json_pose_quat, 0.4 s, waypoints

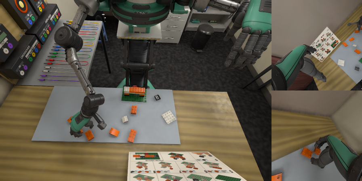R 610 -259 78, 0 -1 -100, 57 -82 1, 43, tips 15 17 124, 24 75 126, 7 76 125, -10 40 66, -21 39 60. L 458 262 486, 0 0 -100, -97 25 0, 96, tips 15 12 123, 21 -106 124, 4 -106 125, -13 -107 122, -28 -104 102. Base. Camera 773 -18 739, -53 1 -85, -3 100 3
{"right": {"position": [0.610, -0.259, 0.078], "rotation": [0.006, 0.955, 0.298, -0.004], "gripper": 0.043, "thumb": [0.015, 0.017, 0.124], "index": [0.024, 0.075, 0.126], "middle": [0.007, 0.076, 0.125], "ring": [-0.010, 0.040, 0.066], "little": [-0.021, 0.039, 0.060]}, "left": {"position": [0.458, 0.262, 0.486], "rotation": [0.001, 0.611, -0.792, 0.001], "gripper": 0.096, "thumb": [0.015, 0.012, 0.123], "index": [0.021, -0.106, 0.124], "middle": [0.004, -0.106, 0.125], "ring": [-0.013, -0.107, 0.122], "little": [-0.028, -0.104, 0.102]}, "base": [0.000, 0.000, 0.000]}

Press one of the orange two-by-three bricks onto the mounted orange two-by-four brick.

{"right": {"position": [0.615, -0.255, 0.044], "rotation": [0.007, 0.951, 0.310, 0.001], "thumb": [0.016, 0.017, 0.124], "middle": [0.007, 0.075, 0.125], "ring": [-0.010, 0.040, 0.065]}, "left": {"position": [0.458, 0.261, 0.486]}}
